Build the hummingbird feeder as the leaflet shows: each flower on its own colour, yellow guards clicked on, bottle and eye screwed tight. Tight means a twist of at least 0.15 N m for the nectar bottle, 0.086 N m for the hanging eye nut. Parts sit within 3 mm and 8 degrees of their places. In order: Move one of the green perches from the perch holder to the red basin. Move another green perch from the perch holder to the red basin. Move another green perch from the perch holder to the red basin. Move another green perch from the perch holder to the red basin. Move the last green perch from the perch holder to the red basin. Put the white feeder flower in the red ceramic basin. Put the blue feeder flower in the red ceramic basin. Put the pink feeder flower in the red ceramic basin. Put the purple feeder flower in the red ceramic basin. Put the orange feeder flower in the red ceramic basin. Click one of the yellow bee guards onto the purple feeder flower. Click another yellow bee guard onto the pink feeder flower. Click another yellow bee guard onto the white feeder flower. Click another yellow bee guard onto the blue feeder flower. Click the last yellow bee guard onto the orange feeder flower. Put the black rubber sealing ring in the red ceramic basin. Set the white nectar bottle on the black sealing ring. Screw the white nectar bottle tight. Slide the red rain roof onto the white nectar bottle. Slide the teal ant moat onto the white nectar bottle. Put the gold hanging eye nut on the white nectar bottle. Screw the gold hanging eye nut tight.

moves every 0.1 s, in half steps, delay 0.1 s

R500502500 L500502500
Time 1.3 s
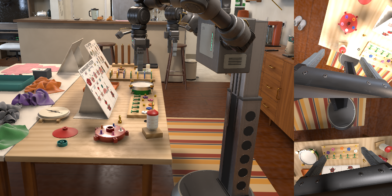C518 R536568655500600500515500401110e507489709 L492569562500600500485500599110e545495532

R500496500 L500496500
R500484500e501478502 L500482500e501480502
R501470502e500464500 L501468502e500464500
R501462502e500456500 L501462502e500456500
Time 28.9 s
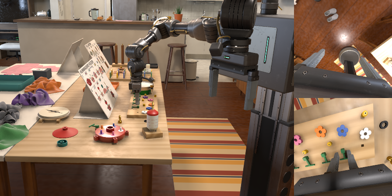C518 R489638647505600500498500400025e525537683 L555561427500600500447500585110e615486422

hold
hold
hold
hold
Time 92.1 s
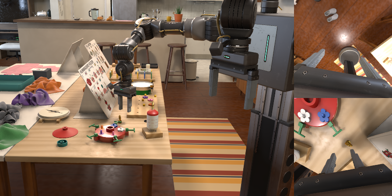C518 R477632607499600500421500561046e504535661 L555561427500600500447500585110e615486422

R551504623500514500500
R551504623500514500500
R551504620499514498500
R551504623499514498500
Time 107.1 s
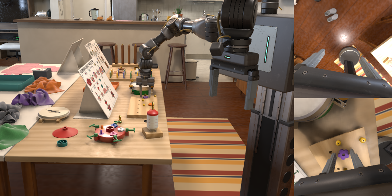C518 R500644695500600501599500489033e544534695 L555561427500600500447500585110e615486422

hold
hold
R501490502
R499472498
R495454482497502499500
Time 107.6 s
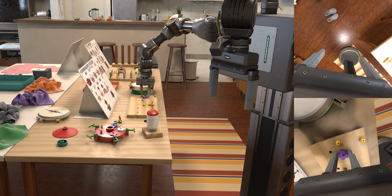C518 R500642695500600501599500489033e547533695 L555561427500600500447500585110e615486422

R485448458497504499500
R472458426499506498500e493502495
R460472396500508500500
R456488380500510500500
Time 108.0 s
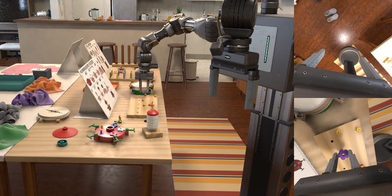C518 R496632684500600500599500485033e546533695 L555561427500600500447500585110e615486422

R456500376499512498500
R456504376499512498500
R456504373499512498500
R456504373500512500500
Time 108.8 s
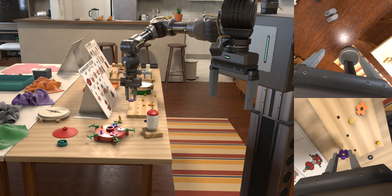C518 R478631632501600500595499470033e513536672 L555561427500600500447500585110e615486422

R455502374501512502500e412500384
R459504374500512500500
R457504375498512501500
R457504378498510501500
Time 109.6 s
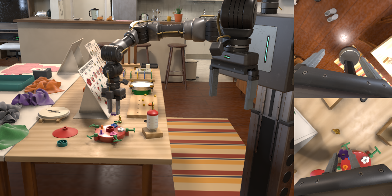C518 R460631580501600501589500454033e490539626 L555561427500600500447500585110e615486422

R459504386498508501500e483504340
R466508402499506503500
R472510422499504503500
R485520453
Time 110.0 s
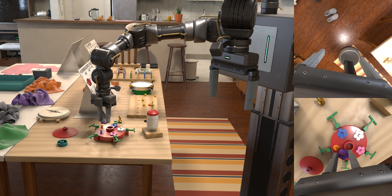C518 R452632557501600501586500449033e488541601 L555561427500600500447500585110e615486422

R495526482
R501522502
R501512506
hold
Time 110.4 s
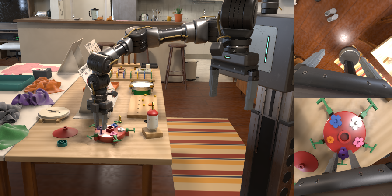C518 R451636553500600500586500449033e489543597 L555561427500600500447500585110e615486422

hold
hold
hold
hold
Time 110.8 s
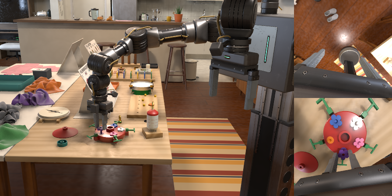C518 R451636553500600500586500449033e489543597 L555561427500600500447500585110e615486422

R503500505
R503498505
hold
hold
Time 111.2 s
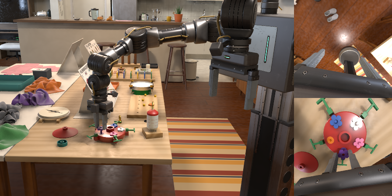C518 R451636553500600500586500449033e489543597 L555561427500600500447500585110e615486422

hold
R504506503
R504510503
R504510503
R502510503
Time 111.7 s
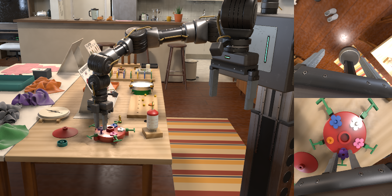C518 R451637553500600500586500449033e489544597 L555561427500600500447500585110e615486422

R502510503
R502512503
hold
hold
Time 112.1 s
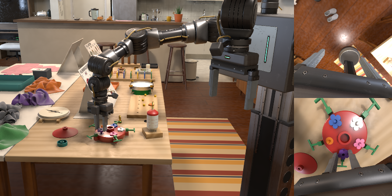C518 R451638553500600500586500449033e489545597 L555561427500600500447500585110e615486422

hold
R502508503
R502514503
R502518503
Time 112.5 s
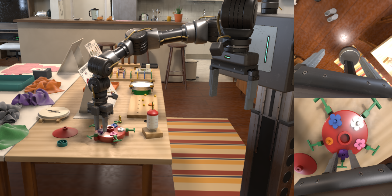C518 R451640553500600500586500449033e489546596 L555561427500600500447500585110e615486422

R502516503500500500514
R502512503500500500508
hold
hold
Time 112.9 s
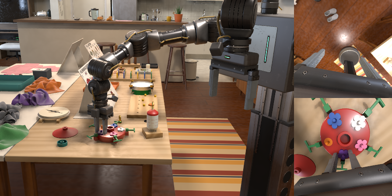C518 R451642553500600500586500449040e490547595 L555561427500600500447500585110e615486422

R502500503
R502486503
R504470507500500500505
R513460523
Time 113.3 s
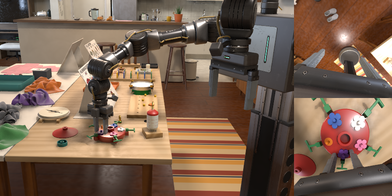C518 R451640553500600501586500449041e490547596 L555561427500600500447500585110e615486422

R523460542500502500500
R539472574500506500500
R551486600499510498500e500482598
R561496617499512498500e509486610
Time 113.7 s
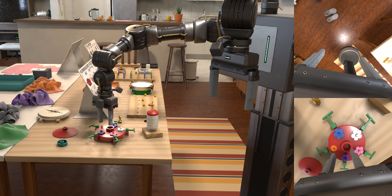C518 R458633566500600501584500446046e489541616 L555561427500600500447500585110e615486422

R563500621500514500500
R565502620500514500500
R565502620499514498500
R565502620499512498500
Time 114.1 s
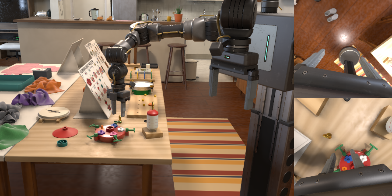C518 R471632590500600501578501438046e495540643 L555561427500600500447500585110e615486422

R564504622499512498500
R564504622499514498500
R564502622499514498500
R563502621500514500500
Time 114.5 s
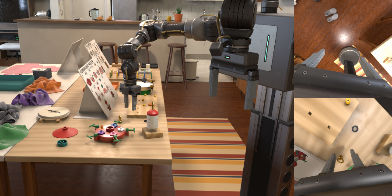C518 R484632614500600500572500431046e509538667 L555561427500600500447500585110e615486422

R565504620500514500500
R564504618500514500500
R565504620499512498500
R563506616499512498500e583484559
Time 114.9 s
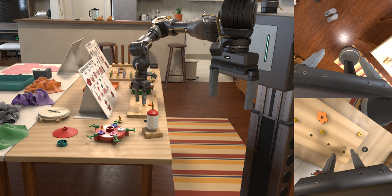C518 R497632638500600500565500424046e527534685 L555561427500600500447500585110e615486422

R558508612500512500500e585488553 Le503514494
R551514595500508500500e571492541
R539520574500504500500e546490525
R525530548e517496509
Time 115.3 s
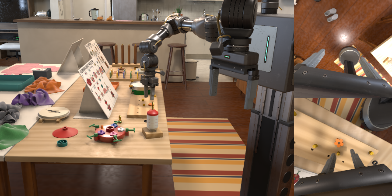C518 R508634657500600500561500421046e544531694 L555561427500600500447500585110e615486422

R509532520
R500526504
hold
R499506503
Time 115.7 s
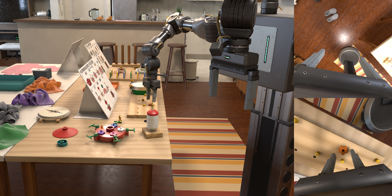C518 R508638659500600501561501421046e544531694 L555561427500600500447500585110e615486422

hold
R502506503
hold
hold
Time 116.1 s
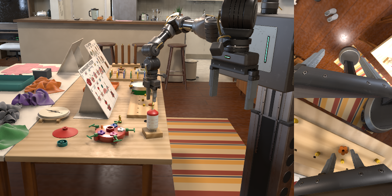C518 R509638660500600501561501420046e544531694 L555561427500600500447500585110e615486422

R499504503
hold
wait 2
R499508503
R498508501
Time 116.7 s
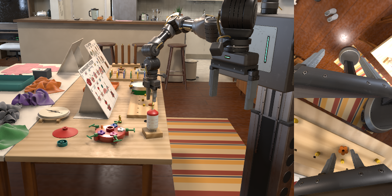C518 R509638660500600501561501420046e544531694 L555561427500600500447500585110e615486422

hold
hold
hold
R503516505499502498500
R503528505497504499500
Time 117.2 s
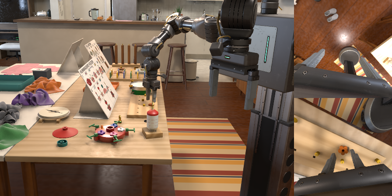C518 R509639659500600501560500420046e543532694 L555561427500600500447500585110e615486422

R503534505
R501530502
R502520503
hold
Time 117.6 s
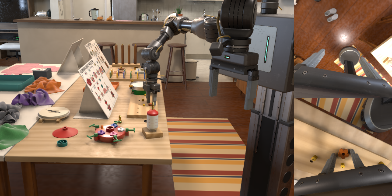C518 R509644660500600500559500419046e541532693 L555561427500600500447500585110e615486422

R501504502500500500500
R501504502500500500460
R499506503500500500460
R499506503500500500460
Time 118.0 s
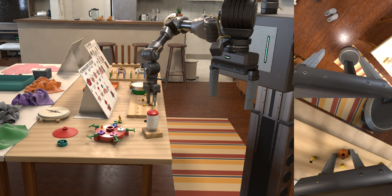C518 R509644660500600500559500419035e540533693 L555561427500600500447500585110e615486422

R499504503500500500466
R501504502
hold
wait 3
R499488503
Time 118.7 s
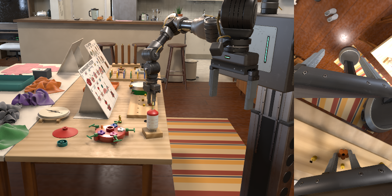C518 R509644660500600500559500420033e540533693 L555561427500600500447500585110e615486422

R497470499
R488452484500506500500
R477448463499512498500
R456458433499520498500
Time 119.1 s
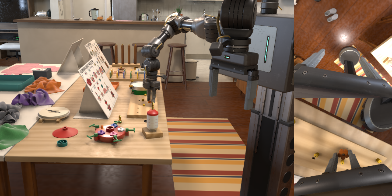C518 R507637657500600500557500418033e542531694 L555561427500600500447500585110e615486422

R436474407499526498500
R426490392500530500500
R426498388500532500500
R427502387500532500500e381518402
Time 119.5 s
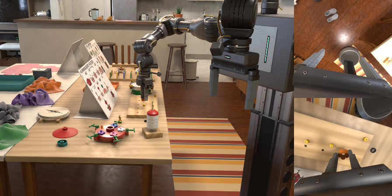C518 R495631638500600500541500409033e525535683 L555561427500600500447500585110e615486422

R427504387500532500500e387512392
R426502388500532500500e392506382
R428504389500532500500e407512380
R427502390498532501500e416510375
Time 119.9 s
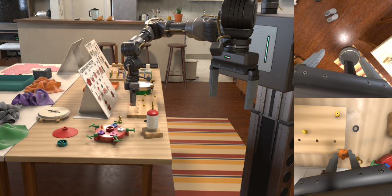C518 R480631615501600500519500402033e506538663 L555561427500600500447500585110e615486422

R429506391498532501500e423506367
R427504387500532500500e432508359
R428502389500532500500e445510357
R429504391501530502500e456510353
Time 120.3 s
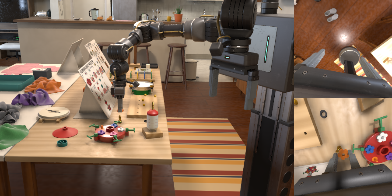C518 R465631592501600500496500400033e493540639 L555561427500600500447500585110e615486422

R434506399499528503500e463508353
R441508411499520503500
R455512431499512503500
R473520460
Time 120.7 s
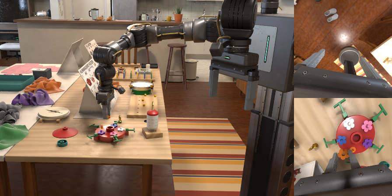C518 R452632571501600500479500402033e489542616 L555561427500600500447500585110e615486422

R488528486500502500500
R497522502
R500512504
hold
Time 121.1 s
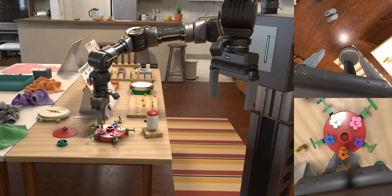C518 R449636567501600500477500403033e489545611 L555561427500600500447500585110e615486422

hold
hold
hold
hold
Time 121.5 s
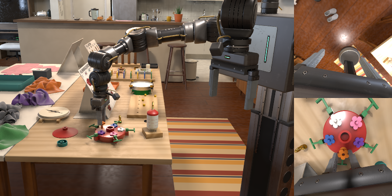C518 R449636567500600500478500403033e489545611 L555561427500600500447500585110e615486422

R502500503
hold
hold
R502502503
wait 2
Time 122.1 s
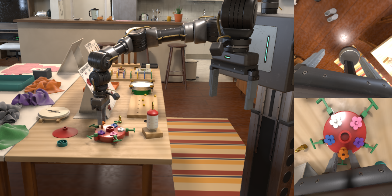C518 R450636567500600500478500403033e489545611 L555561427500600500447500585110e615486422

R502506503
R503508501
R503510501
R503510501
R502512503
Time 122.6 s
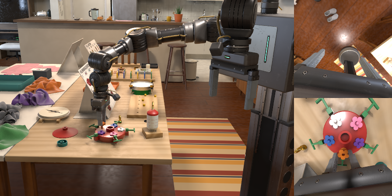C518 R450637567501600500478500403033e489545611 L555561427500600500447500585110e615486422

R501510502
R501508502
hold
hold
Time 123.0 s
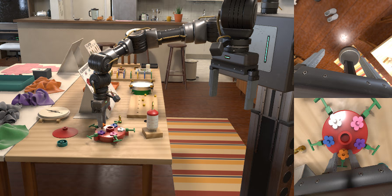C518 R450639567501600500478500403033e489546610 L555561427500600500447500585110e615486422

hold
R502508503
R500514504
R502518503
R501516502500500500515
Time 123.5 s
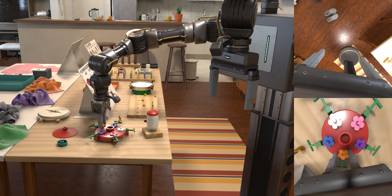C518 R450640567500600500478500403033e489548610 L555561427500600500447500585110e615486422

R502512503500500500508
hold
hold
hold
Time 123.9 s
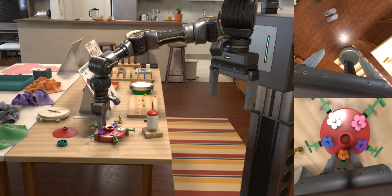C518 R450642567501600500478500403041e489548610 L555561427500600500447500585110e615486422

hold
R501486502
R502472503500500500485
R512460514
R527462528500498500500
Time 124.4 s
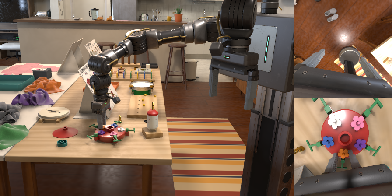C518 R450639567500600500478500403027e489547611 L555561427500600500447500585110e615486422

R549472551500492500500e503472558
R570486568500488500500e511478581
R585496583500484500500e516490590
R591500589499482498500e523494590
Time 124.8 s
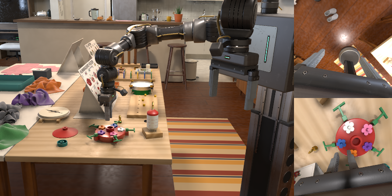C518 R459633576500600500482500402026e490542626 L555561427500600500447500585110e615486422

R592502591499482498500e527490586
R592502591499482498500
R594504590499482498500
R595504591499482498500
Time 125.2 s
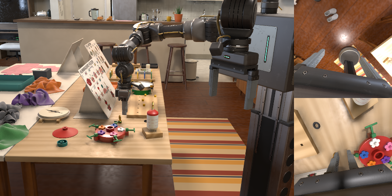C518 R480632595500600500496500400026e500540654 L555561427500600500447500585110e615486422

R592504591499482498500
R592504591499484498500
R589506585500484500500
R583510579500486500500
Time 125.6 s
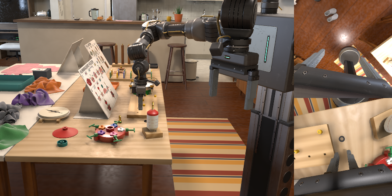C518 R499632613500600500508500400026e514539672 L555561427500600500447500585110e615486422

R568516568499490498500
R554522555501494497500
R532528533
R512530514
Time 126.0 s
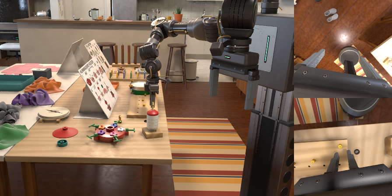C518 R512635625500600500515500401026e523538681 L555561427500600500447500585110e615486422

R500522504
R499514503
hold
R501506502
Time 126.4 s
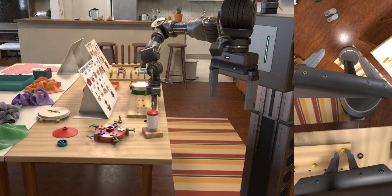C518 R512638626500600501515501401026e522538680 L555561427500600500447500585110e615486422

hold
hold
hold
hold
hold
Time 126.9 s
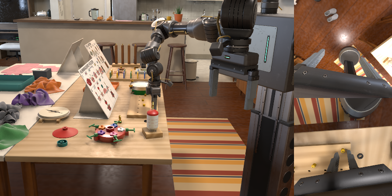C518 R512638626500600501515500401026e522538680 L555561427500600500447500585110e615486422

R500506504
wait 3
R504516503
R506528503498498501500
R505534504
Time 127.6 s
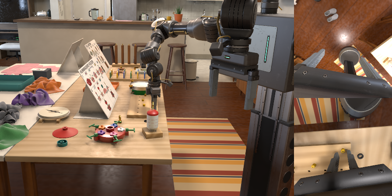C518 R512640626500600501515501401026e521539680 L555561427500600500447500585110e615486422

R502528503
R502520503
R501510502
hold
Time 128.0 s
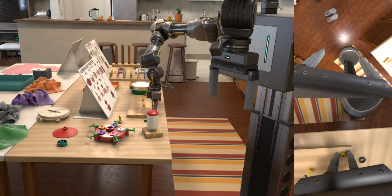C518 R513645626500600500516500401026e521540679 L555561427500600500447500585110e615486422

R500504504499500498475
R500504504
hold
hold
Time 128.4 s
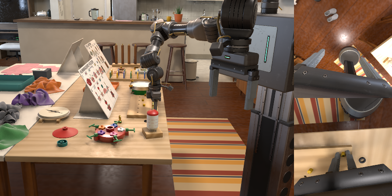C518 R513644626500600500516500401013e521540679 L555561427500600500447500585110e615486422

hold
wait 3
R501488502
R498468501500500500500
R485452485500496500500
